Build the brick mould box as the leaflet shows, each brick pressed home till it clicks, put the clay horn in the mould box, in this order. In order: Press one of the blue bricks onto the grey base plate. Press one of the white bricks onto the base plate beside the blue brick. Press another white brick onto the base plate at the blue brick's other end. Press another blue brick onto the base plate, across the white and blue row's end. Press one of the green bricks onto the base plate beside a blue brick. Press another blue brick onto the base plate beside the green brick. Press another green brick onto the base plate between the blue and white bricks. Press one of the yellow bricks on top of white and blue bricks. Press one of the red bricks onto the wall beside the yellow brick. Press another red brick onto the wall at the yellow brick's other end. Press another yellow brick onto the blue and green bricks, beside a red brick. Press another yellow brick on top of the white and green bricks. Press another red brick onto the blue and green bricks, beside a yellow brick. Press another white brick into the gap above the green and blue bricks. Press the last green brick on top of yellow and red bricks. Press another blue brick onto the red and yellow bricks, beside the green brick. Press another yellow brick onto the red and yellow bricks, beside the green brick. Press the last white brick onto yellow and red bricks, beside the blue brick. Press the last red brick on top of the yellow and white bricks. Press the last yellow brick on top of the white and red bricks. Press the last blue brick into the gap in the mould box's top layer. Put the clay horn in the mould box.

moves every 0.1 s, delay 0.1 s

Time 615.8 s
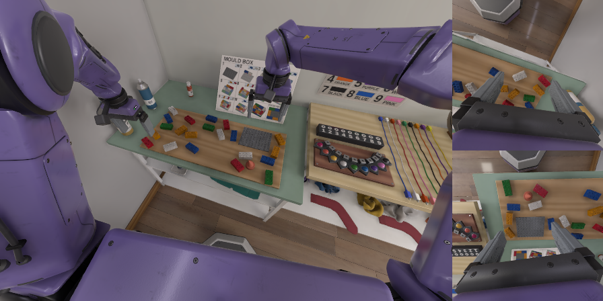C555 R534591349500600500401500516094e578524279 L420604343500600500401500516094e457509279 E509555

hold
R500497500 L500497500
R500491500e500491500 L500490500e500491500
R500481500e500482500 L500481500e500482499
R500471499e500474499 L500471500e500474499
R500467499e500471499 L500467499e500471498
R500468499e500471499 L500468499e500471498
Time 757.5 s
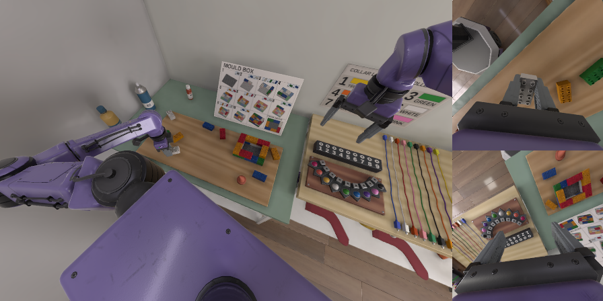C559 R587590320500600500421500562094e591523237 L434659343499600500476500597031e383581279 E538559

L572495495500513499500
L572495495500513499500
L572495495500513500500
L573495495500512500500
L573496495500512499500
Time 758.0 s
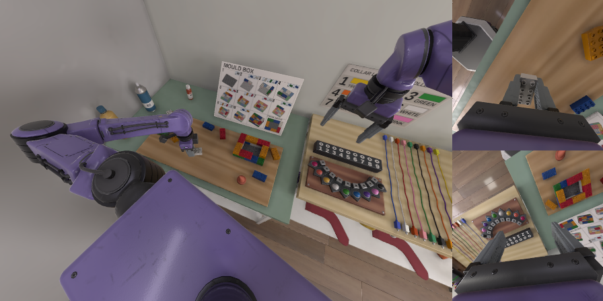C559 R587590320500600500421500562094e591523237 L462657341499600500493500600031e389578303 E538559

L573495495500512499500
L572496496500512499500
L572495496500512499500
L573495496500512499500
L573495496500513499500
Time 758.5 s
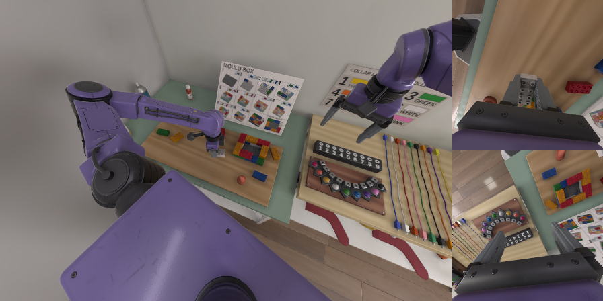C559 R587590320500600500421500562094e591523237 L490656339499600500509500600031e410571331 E538559

L573495496500513499500
L573495496500513499500
L573495496500512499500e575494519
L572498496500511499500e571500513
L568501496500511499500
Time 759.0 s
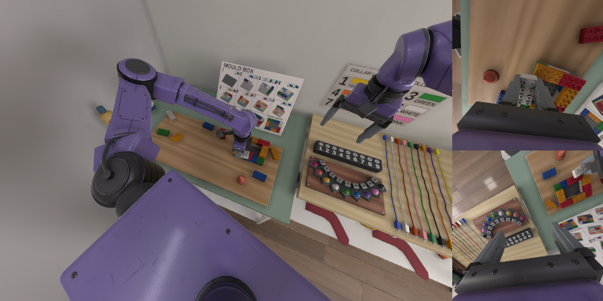C559 R587589320500600500421500562094e591523237 L518654338499600500526500596031e440565345 E538559

L554507497500510499500
L538511498500509499500
L520510499500507499500
L509506501
hold
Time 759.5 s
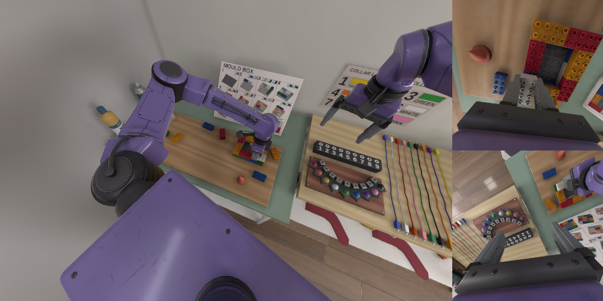C559 R587590320500600500421500562094e591523237 L536657336499600500538500592031e460567347 E538559

hold
L500500500
hold
L500504500
L500510500500499500500
L499515501
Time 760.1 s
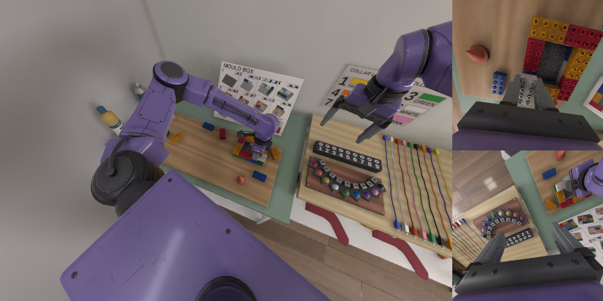C559 R587590320500600500421500562094e591523237 L536658337500600500539500592031e461568347 E538559

L499516502
L499514503
L499511502
L499508501
hold
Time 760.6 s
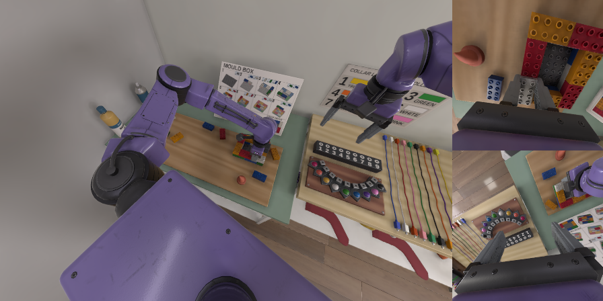C559 R587590320500600500421500562094e591523237 L536664337500600500538500592031e462570347 E538559

L500502500
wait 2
L500509500e501506500
L500515500501500501500e506511499
L500519500501500502500
L500519500501500503500
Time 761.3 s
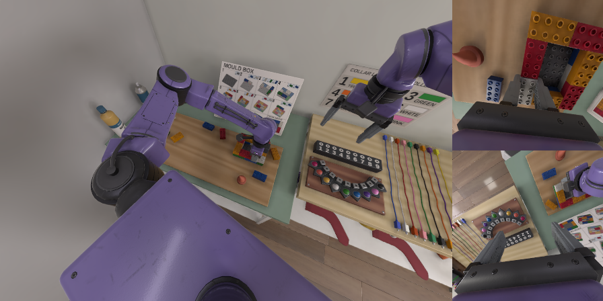C559 R587589320500600500421500562094e591523237 L536664338500600500538500592031e462571347 E538559

L500519500
L499517500
L499510500499500501500
L499502500498500499500
L500500500
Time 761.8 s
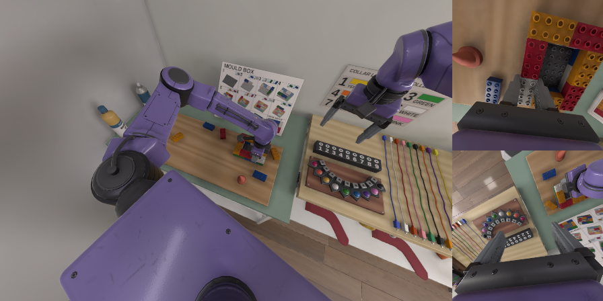C559 R587590320500600500421500562094e592523238 L537665338499600502539499592031e464572348 E538559

L500500500
hold
hold
hold
hold
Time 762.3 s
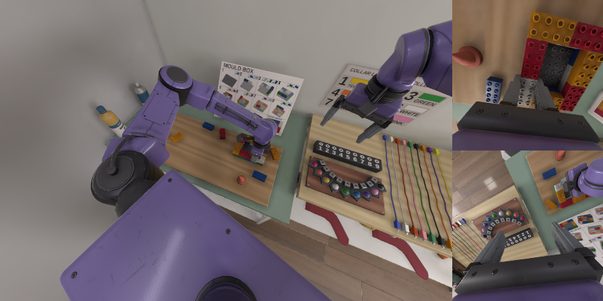C559 R587590320500600500421500562094e591523237 L536665337499600501538500592031e463571347 E538559

L500500500499500499510
hold
hold
hold
L500494500
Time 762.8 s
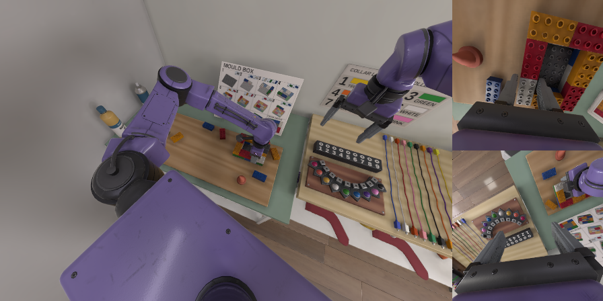C559 R587590320500600500421500562094e591523237 L536665337500600500538500592041e462571347 E538559

L499483500e492494501
L488475504500499500500
L469475510500498500500
L449483517500497500511
L436492522e434496494
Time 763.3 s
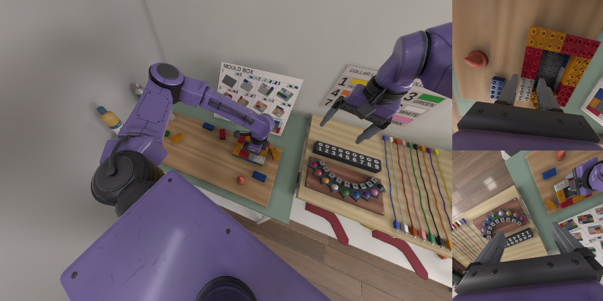C559 R587591320500600500421500562094e591523237 L531659339500600500537500593041e457569347 E538559

L431498524500498500500e427504488
L429501524500498500500e429507483
L429502524500498501500e430508477
L428502524500497501500
L428503524
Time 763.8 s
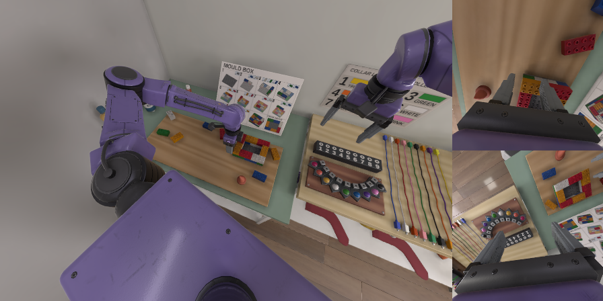C559 R587590320500600500421500562094e591523236 L504657348500600500535500594052e430569343 E538559

L428502524500497500500
L428502525
L429502524500497501500
L429503524
L429503524500498501500
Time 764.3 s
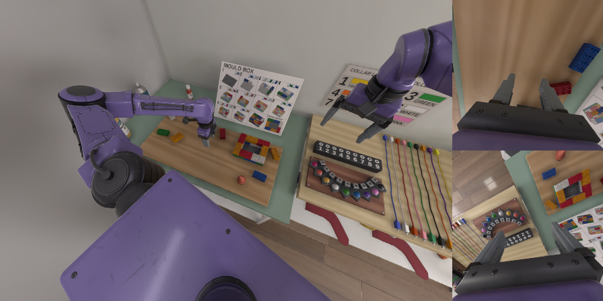C559 R587590320500600500421500562094e591523237 L477657358501600500531500595052e406572328 E538559

L429503525500498501500
L428502525500497500500
L429502525
L428502524500497500500
L429502524
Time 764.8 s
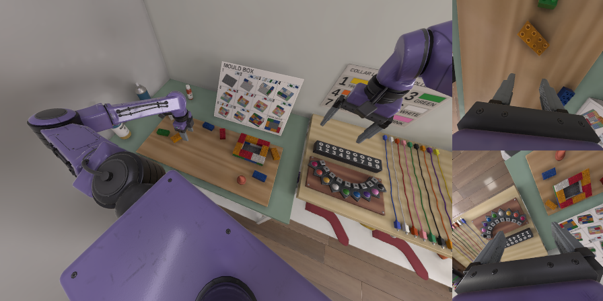C559 R587590320500600500421500562094e591523237 L449658368501600500528500596052e393577312 E538559

L429502524500497501500
L430503524
L431505523500498501500
L440508520500498501500
L454512516
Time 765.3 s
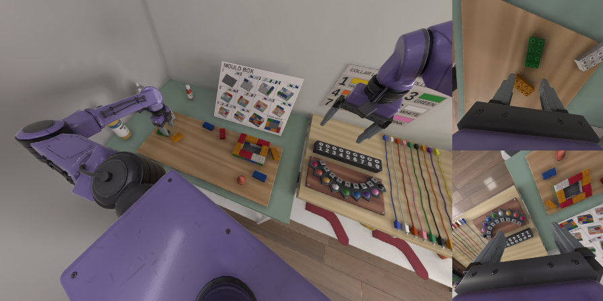C559 R587590320500600500421500562094e591523237 L421660378500600500525500597052e389579305 E538559

L471512510501498501500
hold
L494504502
hold
L500500500500500500500
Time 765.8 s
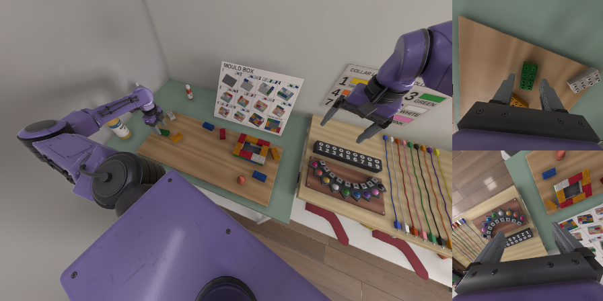C559 R587590320500600500421500562094e591523237 L411663381500600500523500597052e390580305 E538559

L500500500
hold
L500501500
L501508500
L501515500
L501519500
L500518500
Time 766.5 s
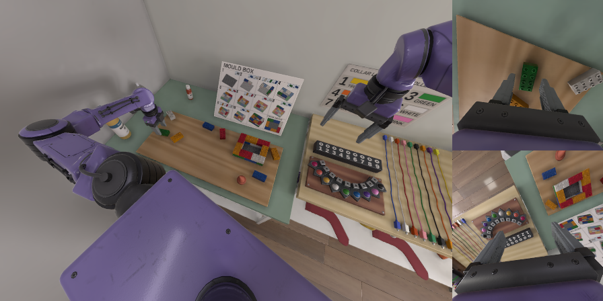C559 R587590320500600500421500562094e591523237 L411665381500600500523500597052e390580306 E538559

L500514500
L500509500
hold
L501502500
hold
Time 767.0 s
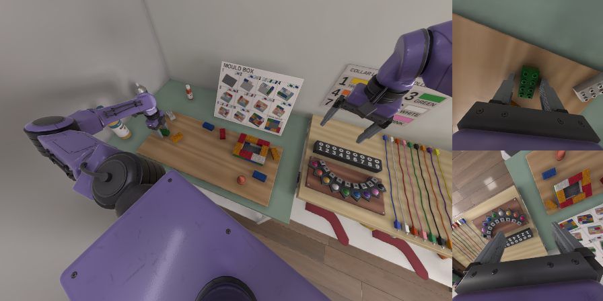C559 R587590320500600500421500562094e591523237 L412671381500600500523500597052e391579308 E538559

L500500500500501500460
L500500500500500500460
L500500500500500500465
hold
L500499500
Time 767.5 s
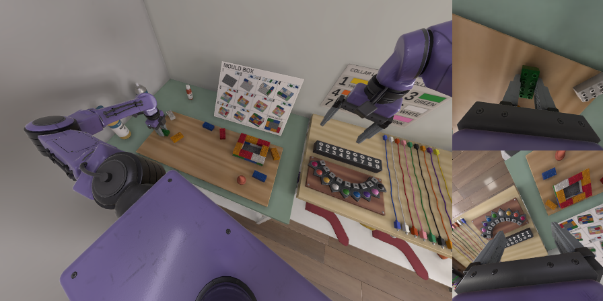C559 R587590320500600500421500562094e591523237 L412671381500600500524500597031e391579308 E538559

L500495499
L501489499
L507479499500501500500
L516471498500502500500
L532470496
L549475494500502500500
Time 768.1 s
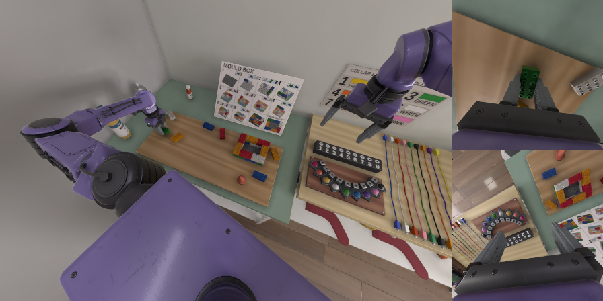C559 R587590320500600500421500562094e591523237 L413666381500600500524500597031e390579306 E538559

L561483493500502500500
L568489492500503500500
L569493491499503500500
L570495491499503500500
L570495491
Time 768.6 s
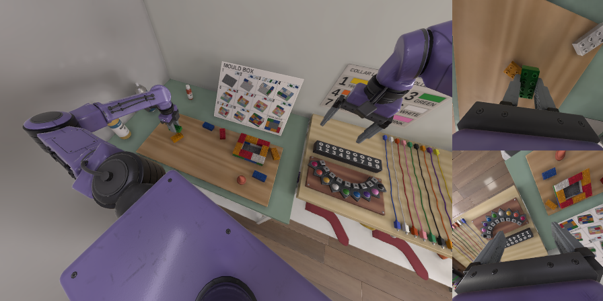C559 R587590320500600500421500562094e591523237 L435659378499600500528500596031e393577311 E538559

L571495491500502499500
L571495491500503499500
L571495490500503499500
L570495491500503499500
L570495491
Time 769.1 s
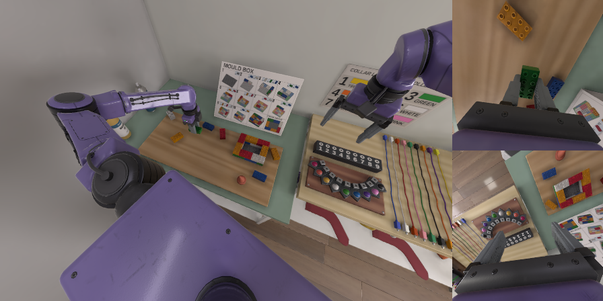C559 R587590320500600500421500562094e591523237 L463657375500600500531500595031e402573325 E538559

L570495491500502500500
L571495491500503500500
L571495491
L571495491500503499500e553491526
L570495491e557494523
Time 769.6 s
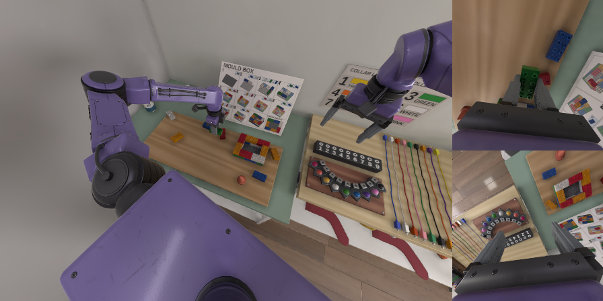C559 R587590320500600500421500562094e591523237 L490655372499600500534501594031e421568339 E538559

L570495491500503499500e558497519
L568497491e558497515
L564499492e556500511
L552504493501502500500
L537508495
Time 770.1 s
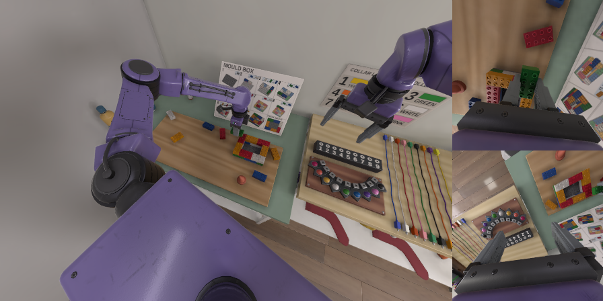C559 R587590320500600500421500562094e591523237 L517654368500600500537501593031e444566346 E538559

L521508497
L509505499500501499500
hold
hold
hold
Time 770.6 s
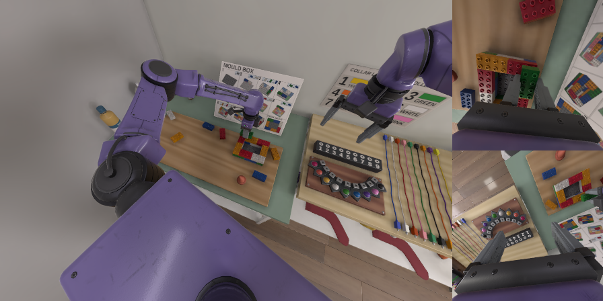C559 R587590320500600500421500562094e591523237 L527656367500600500539500592031e453567347 E538559

hold
L500504500
L500507500
L500510500
L500508500
L500506500
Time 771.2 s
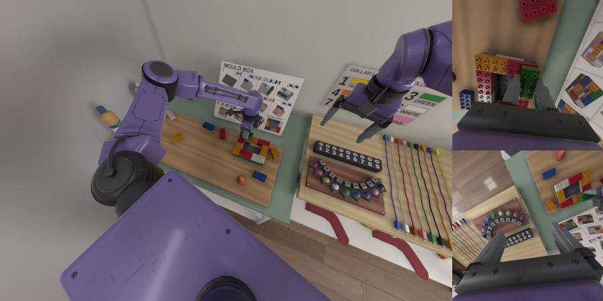C559 R587590320500600500421500562094e591523237 L527658367500600500539500592031e453568347 E538559

hold
hold
hold
hold
L499509500
L499515500
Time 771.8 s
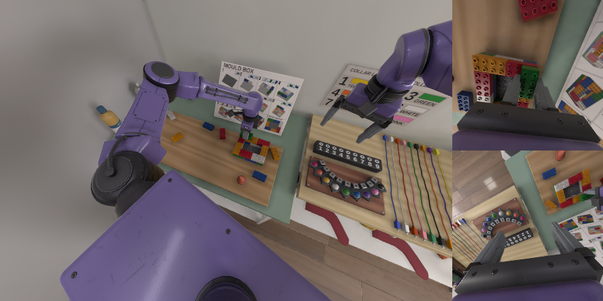C559 R587590320500600500421500562094e591523237 L527659367500600500539500592031e454568347 E538559

L499519500
L499521500
L499519500
L499517500
L499510500
